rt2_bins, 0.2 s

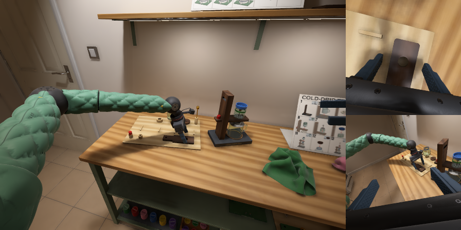R 600 -247 400, 23 93 -28, 96 -26 -7, 110. L 813 183 44, 7 -36 -93, -98 -19 0, 84. Camera 147 28 596, 81 28 -52, 32 -95 0

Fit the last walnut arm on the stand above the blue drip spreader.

0 128 128 128 128 128 128 0 128 125 119 131 128 128 60
